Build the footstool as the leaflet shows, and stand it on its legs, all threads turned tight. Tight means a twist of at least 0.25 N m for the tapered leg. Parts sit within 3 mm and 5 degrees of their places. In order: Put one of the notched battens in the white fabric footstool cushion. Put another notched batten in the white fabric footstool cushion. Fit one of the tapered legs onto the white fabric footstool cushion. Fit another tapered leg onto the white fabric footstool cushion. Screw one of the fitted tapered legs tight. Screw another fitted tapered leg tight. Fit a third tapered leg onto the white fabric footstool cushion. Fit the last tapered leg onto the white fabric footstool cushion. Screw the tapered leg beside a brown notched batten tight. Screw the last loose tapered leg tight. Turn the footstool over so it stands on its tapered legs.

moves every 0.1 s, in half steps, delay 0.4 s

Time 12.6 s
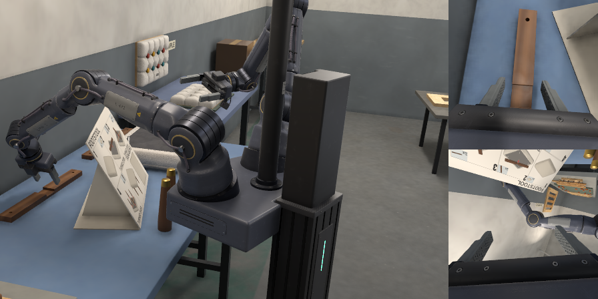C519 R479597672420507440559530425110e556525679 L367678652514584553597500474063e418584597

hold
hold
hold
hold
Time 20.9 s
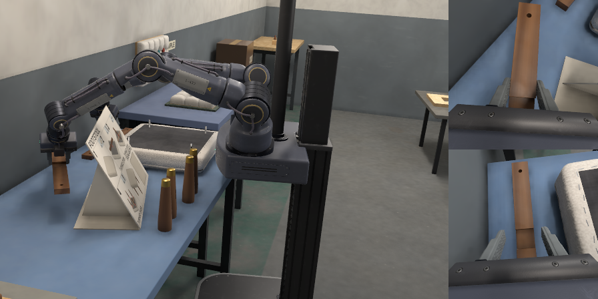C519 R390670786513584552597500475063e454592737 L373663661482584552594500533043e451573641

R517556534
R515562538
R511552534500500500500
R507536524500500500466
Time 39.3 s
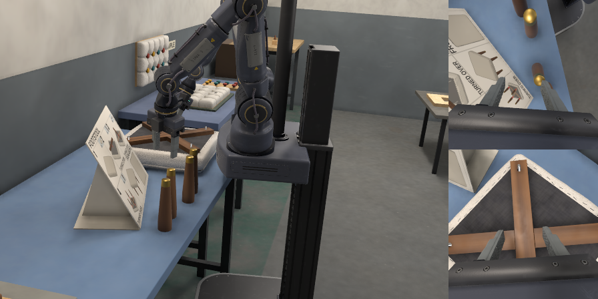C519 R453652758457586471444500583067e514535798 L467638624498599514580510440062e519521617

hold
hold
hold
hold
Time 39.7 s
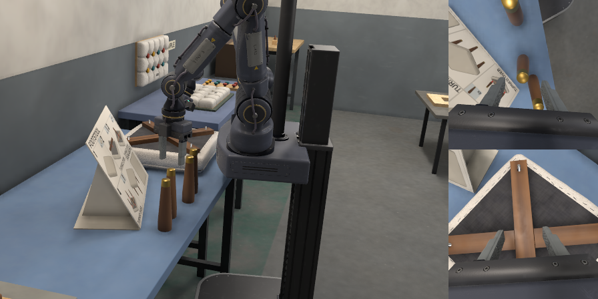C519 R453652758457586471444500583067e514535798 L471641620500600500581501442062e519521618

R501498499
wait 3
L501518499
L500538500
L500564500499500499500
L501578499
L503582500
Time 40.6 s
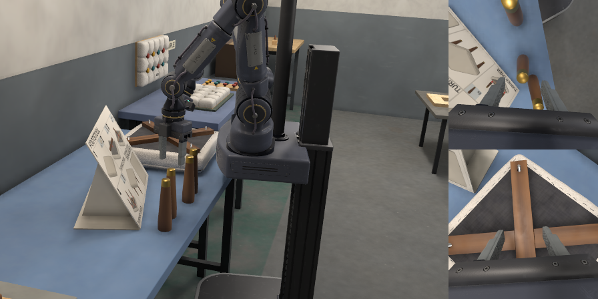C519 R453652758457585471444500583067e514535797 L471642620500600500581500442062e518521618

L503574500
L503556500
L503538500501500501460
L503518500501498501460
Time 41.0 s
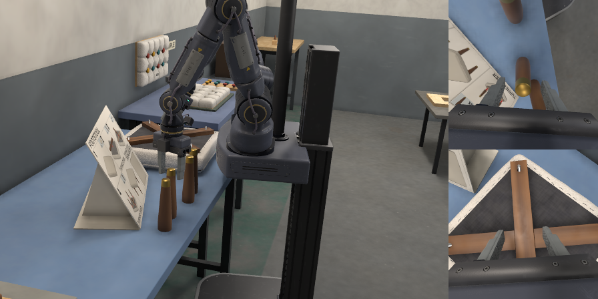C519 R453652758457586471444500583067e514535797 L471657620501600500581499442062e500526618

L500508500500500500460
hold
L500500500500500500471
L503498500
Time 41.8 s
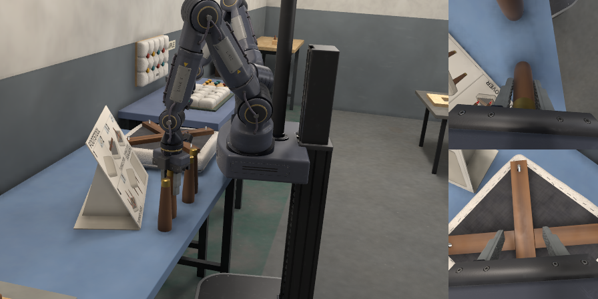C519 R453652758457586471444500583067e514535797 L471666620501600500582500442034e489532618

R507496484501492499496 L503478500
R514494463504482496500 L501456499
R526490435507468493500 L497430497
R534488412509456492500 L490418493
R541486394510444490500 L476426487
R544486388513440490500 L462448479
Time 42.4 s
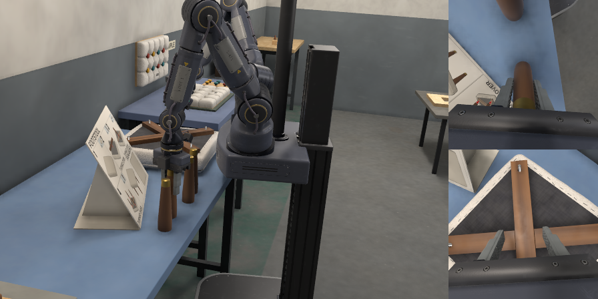C519 R453652757458586470442500582067e513535797 L471665620501600500582500442034e491531618

R543484384514438492500 L444466469500498500500
R541484386514440492500 L434476462
R543484384514438494500 L438482466
R541486388514440497500 L453488473
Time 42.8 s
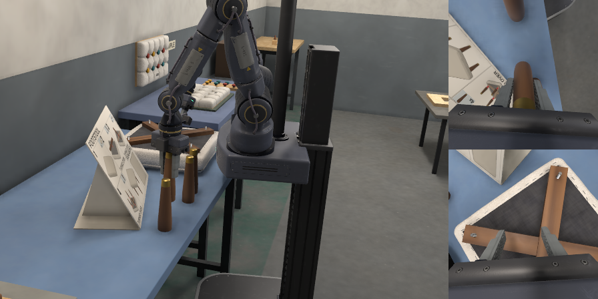C519 R461649737475590465418500557063e506531787 L467649618500600500582500442034e507523617

R539484388516438499500 L476492484
R534484390517440500500
R533484388516438501500e441522418
R530484388516438504500e445526414
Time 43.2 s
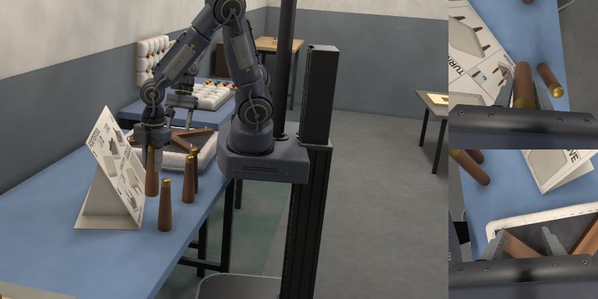C519 R468646717493594468403500522063e499530778 L456645612501600500582500443034e504525616

R527484388514438506500e452528404
R526484387513438507500
R522486388513440510500
R520488390511440511500
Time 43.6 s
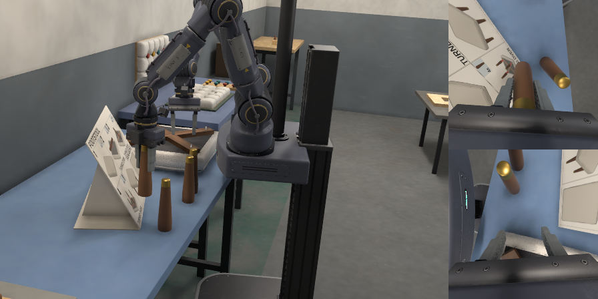C519 R475643694505598479402500478063e487533762 L453644610500600500582500443034e503526616

R519492400510444510500
R516498414507452510500
R511504438506466509500
R509510460501478507500
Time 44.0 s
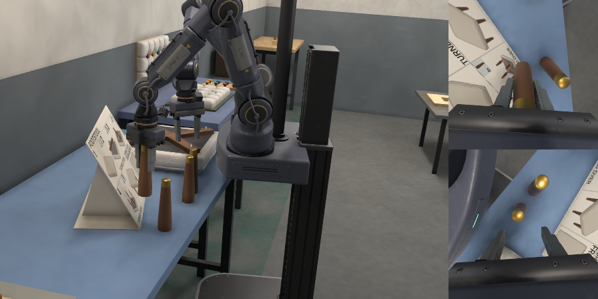C519 R480640671507599492421500438063e479538740 L453644610500600500582500443034e503526616

R504508482500490503500
hold
hold
hold
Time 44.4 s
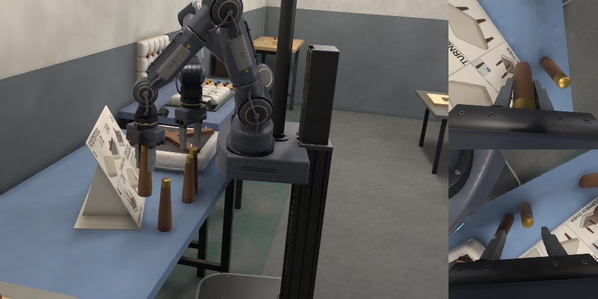C519 R483640651501600501448501414063e479545720 L453644610500600500582500443034e503526616

hold
hold
R501498504 L501498504
hold
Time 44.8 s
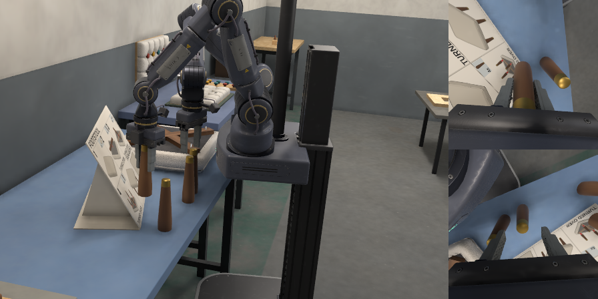C519 R483641650500600500450500413063e479546719 L453644610500600500582500443034e503526616

hold
R503500503
hold
R503502503
R501516504
R501536504
R501562504
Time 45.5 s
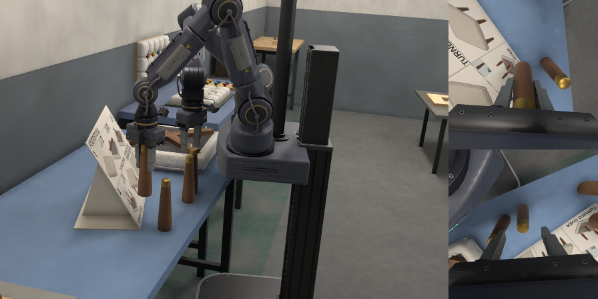C519 R483641650500600500450500413063e479545719 L453644610500600500582500443034e503526616

R501578501
R503584503
R501574501
R503556503
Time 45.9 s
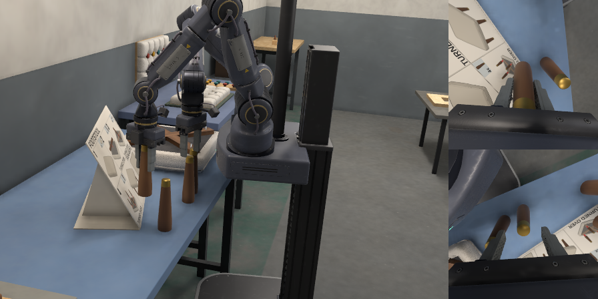C519 R483646651500600500450500413063e478547718 L453644610500600500582500443034e503526616

R501536501499500501460
R501520501499500501460
R501508501501500501460
hold
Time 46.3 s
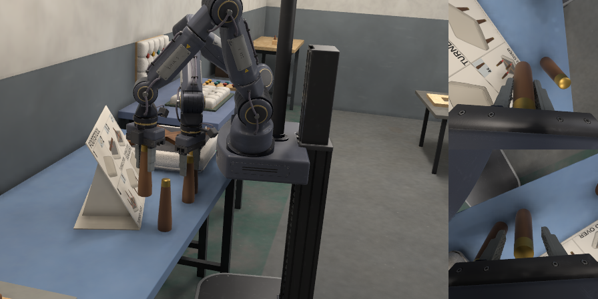C519 R483663651500600500450501413063e475554712 L453644610500600500582500443034e503526616

R503498500500500500469
hold
hold
hold
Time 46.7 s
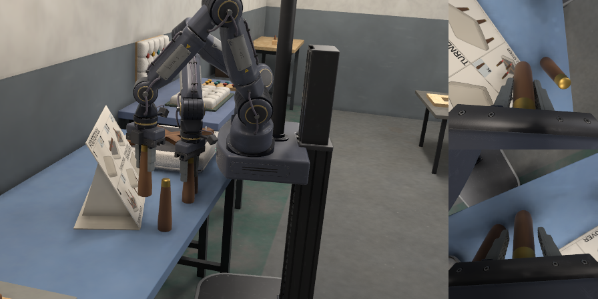C519 R483667651500600501450500413043e475557710 L453644610500600500582500443034e503526616

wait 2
R503478503 L503474503
R503452503e500480523 L503448503
R501420504 L504414501
R500398506 L506394503
R500382508 L510382504500502500500
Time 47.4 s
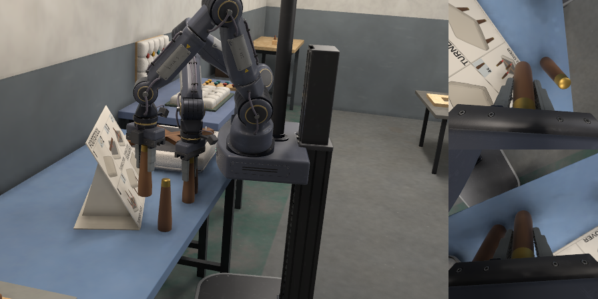C519 R483667651500600501450500413034e475557709 L453644610500600500582500443034e503526616

R501380516500502500500 L513386504
R500384523500504500500 L518410504500504500500
R497386531500504500500 L524438507500506500500
R496390547500506500500 L534472511500508500500
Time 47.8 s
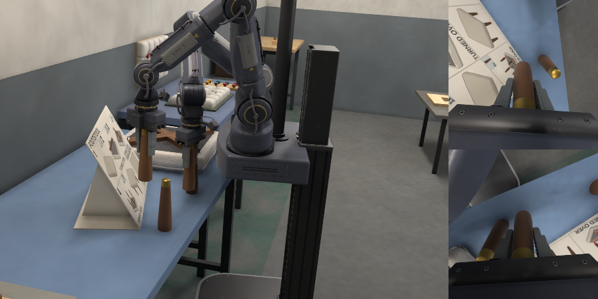C519 R483649651500600500450500413034e477547718 L453626610500600500582500443034e519521618

R496406564500508500500 L541498521500508500500
R493430583500512500500 L541516544500508500500
R490458600501512499500 L538522569500508500500
R490490612501514499500 L534524596500508500500
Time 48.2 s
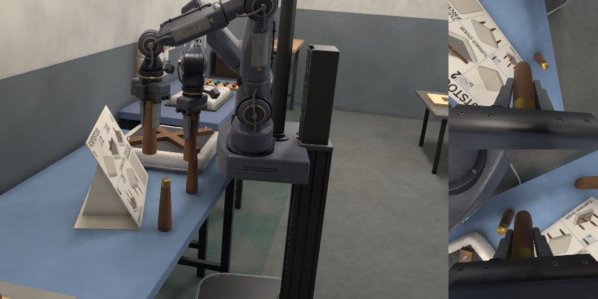C519 R483628655500600500449500414034e482539727 L456610611500600500580500441034e528520618

R493510615500514500500e535482592 L531520610500506500500
R497518619501514501500 L529518620500506500500
R500520619501514501500 L527516623
R504520620500514500500 L524514626500504500500
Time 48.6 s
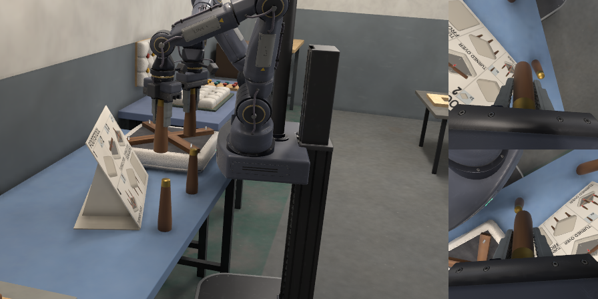C519 R481613671500600500443500418034e489530745 L464613619500600500577500436034e535520618

R508518619500514500500 L521512623501504499500
R511516619501512499500 L518510623503504500500
R514516619501510499500 L518510626503504500500
R517514622500510500500 L518510629501504501500
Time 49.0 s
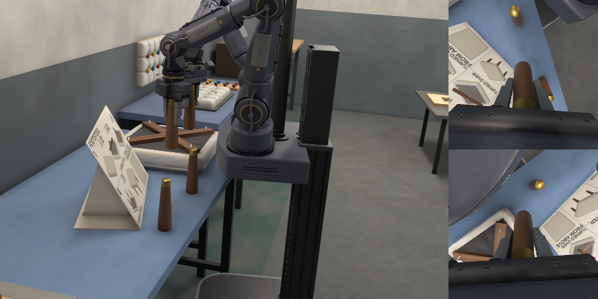C519 R479617695500600500435500424034e498526764 L469617642500600499574500433034e533520617

R519514619501510501500 L517510624
R521514617501510501500 L518512623500504500500
R521512615503510500500 L517514622501504499500
R521512617501510499500 L517518624503504500500
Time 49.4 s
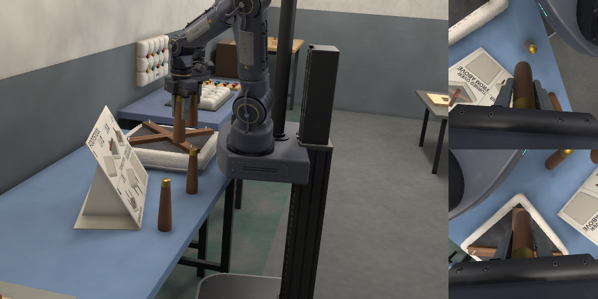C519 R481621719500600500428500430034e517523777 L473620668500600500572500431034e520519621

R522514616500510500500 L515522620
R524516617501510501500 L515528617501504501500
R524518617503508500500 L514534608
R522520610503508500500 L510536578
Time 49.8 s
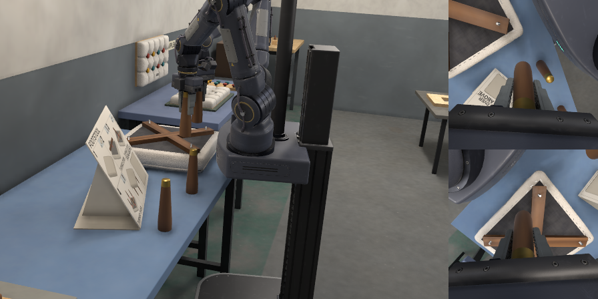C519 R484624744500600500423500436034e540520776 L476622693500600499570499429034e504520635

R518522600501508499500 L504534544
R514522576 L503522517
R510522547503502500500
R504512521
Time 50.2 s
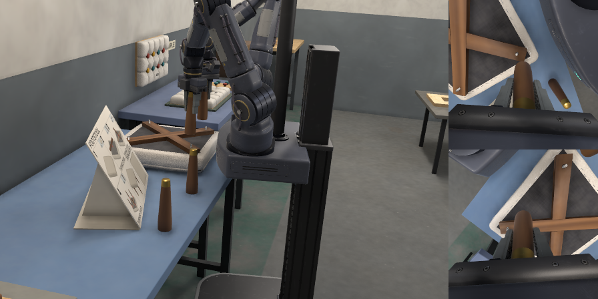C519 R489627768500600499419499442034e549519770 L479628717500600500569500427034e493524656

R503504506
R501498499500500500500
hold
hold
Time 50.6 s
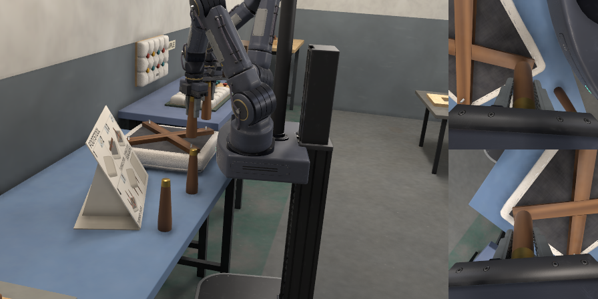C519 R491632784500600500416500445034e546518771 L480633724500600500569500427034e491526663

hold
R500498497 L501498496
R500498494
L501498496
hold
R501496496
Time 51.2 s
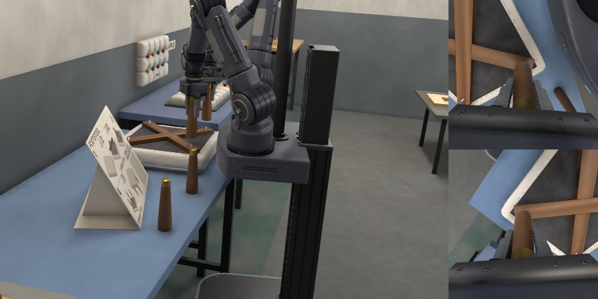C519 R492633785500600500416500445034e545519772 L480633724500600500569500427034e491526663

hold
R503502497 L503504497
R503520497 L504518496
R504532496 L503530494
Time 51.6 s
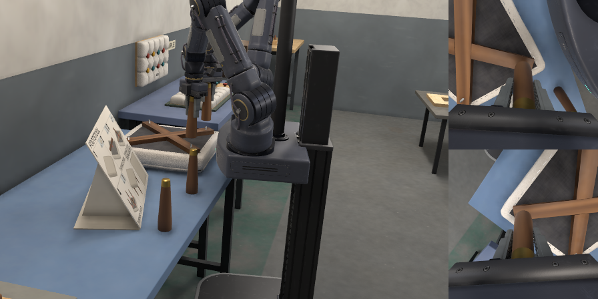C519 R491633785500600500416500445034e545519772 L480633723500600500569500427034e491526662

R503534497 L501530496
R503528497 L503526497
R503524497 L503526497
R501520499 L501522499500502500500
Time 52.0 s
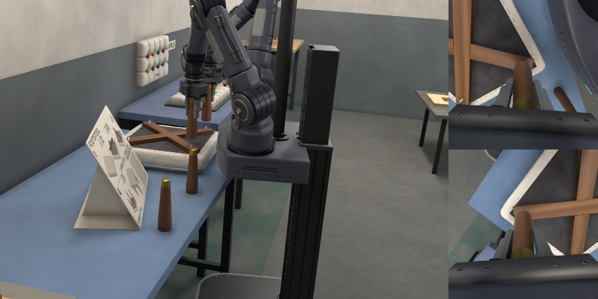C519 R491635784500600500416500445034e544519773 L480635723500600500569500427034e491527663

R501512499 L501512499
L503506497
hold
hold
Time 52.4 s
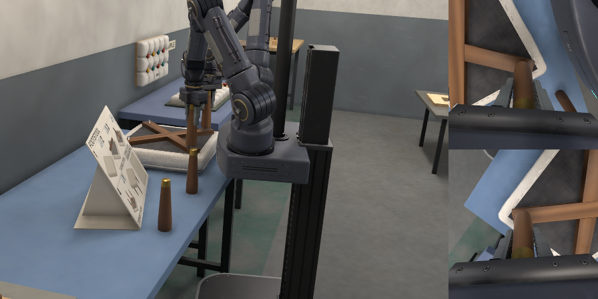C519 R492641784500600500416500445034e538520777 L480641723500600500569500427034e489529666

R503504497500538500500 L501506499500542500500
R503504497500576500500 L501506499500586500500e466518486
R501504496499594501500 L503506497500608500500
R501504496499598501500 L503506497500612500500
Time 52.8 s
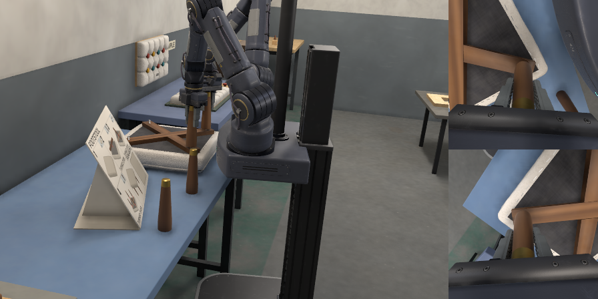C519 R492642784500600500416500445034e537520778 L480642723500600500568500427033e488529667

R501504496499596501500 L503506497499610499500
R500504497499598501500 L503506497500612497500e458530483
R500504497499596501500 L503506497499612499500
R500504497499598501500 L503506497499614499500
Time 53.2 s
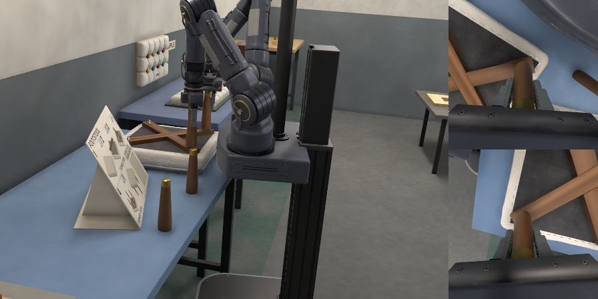C519 R492642784500600500400500492034e537520778 L480642723499600500518500402033e484531665

R500504497499596501500 L503506497499612499500e463534486
R500504497500598503500 L503506497499612499500
R500504497501598501500 L503506497499612499500
R500504497500596500500 L503506497500610500500
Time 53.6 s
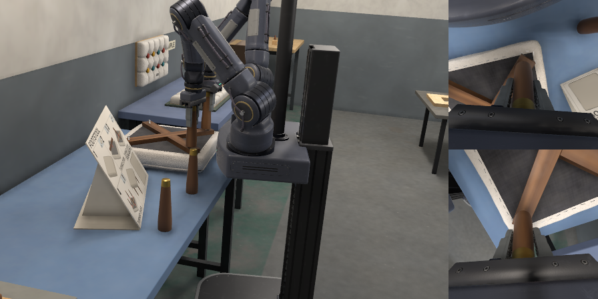C519 R492642784501600500417500556034e537520778 L480642723500600500444500417033e477536661

R500504497499596501500 L503506497500612500500e465536490
R500504497500598503500 L503506497500612500500
R500504497500598500500 L503506497500612500500
R500504497500598500500 L503506497500614500500
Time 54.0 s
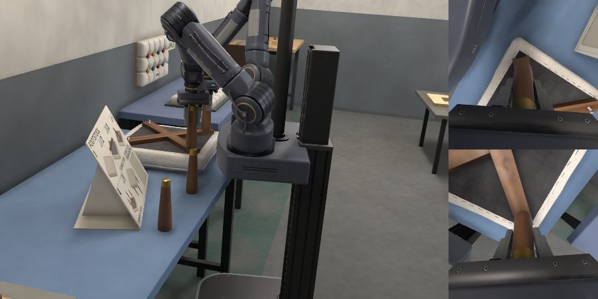C519 R492642784501600500471500596034e537520777 L480642723500600500402500481033e470542658

R500504497499596501500 L503506497500612500500e472540491
R501504499500596503500 L501506499500610500500
R501504499499596501500 L501506499499612499500
R501504499499596501500 L501506499500610500500
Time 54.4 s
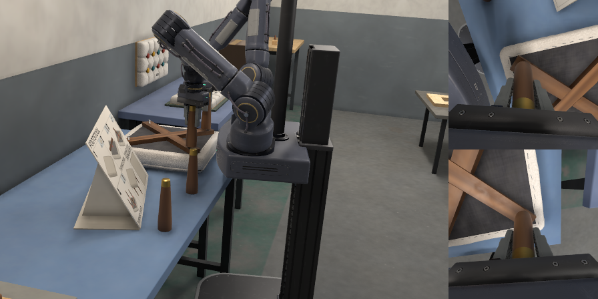C519 R492642784501600500537500593034e537520778 L480642723500600500417500556033e464548655

R500504497499596501500 L501506499500610500500e477540494
R501504499499596501500 L501506499499610499500
R501504499499598501500 L501506499499612499500
R501504499500596503500 L501506499500610500500e480538497
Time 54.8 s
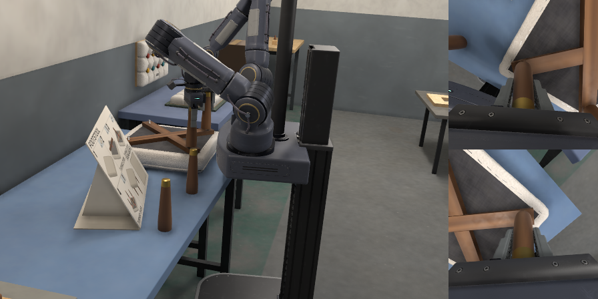C519 R492642784500600500587500549034e537520777 L480642723500600500481500598033e460554653

R501504499500598503500 L501506499500612500500
R501504499500598503500 L501506499500612500500
R501504499500596503500 L501506499500612500500e486536500
R501506499500592500512 L501508499500606500512
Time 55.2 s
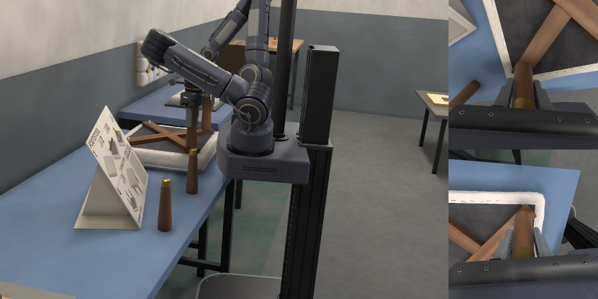C519 R492642784501600500599499484034e537520777 L480642723500600500554500584033e456561652

R501506499500564500500 L501508499500572500500
R501506499501526501500 L501506499500530500500
R501506499501468501500 L501504499500472500500
R501502499500420500500 L501498499500424500500e507482501
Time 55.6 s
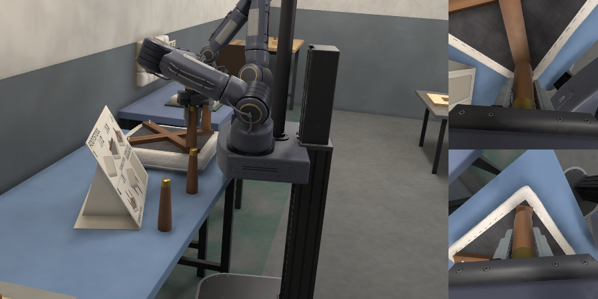C519 R492643784500600500567500426034e537520777 L480642723500600500598500522033e453567651

R503498497500396500500 L503498497500398500500
R503498497500392500500 L503498497500394500500e511474503
R503498497500390500500 L501498499500392500500
R501498499500390500500 L503498500500394500500
